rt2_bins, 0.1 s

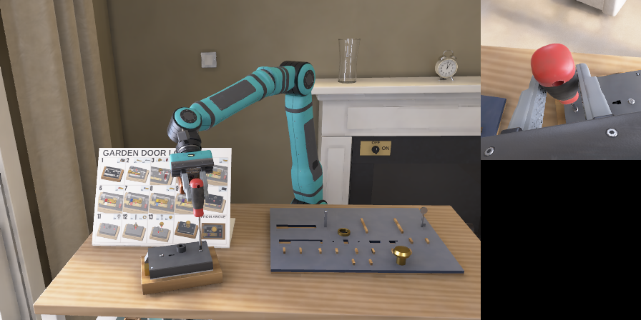R 757 -334 225, 74 26 -62, 33 -94 0, 32. Camera 1789 -126 681, -94 -9 -33, -8 100 -3

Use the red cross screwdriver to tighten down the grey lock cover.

0 128 129 128 128 129 118 201
